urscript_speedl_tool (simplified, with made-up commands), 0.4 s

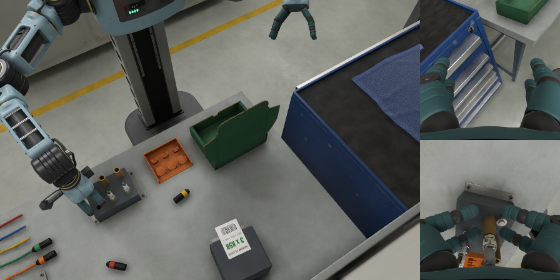R -375 878 342, 2 100 1, -72 1 70, 25, tips 19 -21 109, 19 21 110, -19 21 109, -19 -21 109. L 236 796 870, -10 60 -79, -93 23 29, 112, tips 19 66 131, 19 -66 131, -19 -66 131, -19 66 131. Base. Camera 935, -4 86 51, 100 5 0

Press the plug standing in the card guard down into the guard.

right: speedl(in_tool([0.005, -0.004, -0.081, -0.01, 0.00, 0.00]), a=5)
right: rq_move(197)
right: set_thumb([0.000, 0.000, 0.000])
right: set_index([0.000, 0.000, 0.000])
right: set_middle([0.000, 0.000, 0.000])
right: set_ring([0.000, 0.000, 0.000])
left: speedl(in_tool([0.004, -0.001, 0.006, 0.00, 0.00, 0.00]), a=5)
left: rq_move(0)
left: set_thumb([0.000, 0.000, 0.000])
left: set_index([0.000, 0.000, 0.000])
left: set_middle([0.000, 0.000, 0.000])
left: set_ring([0.000, 0.000, 0.000])
set_base([0.000, 0.000, 0.000])
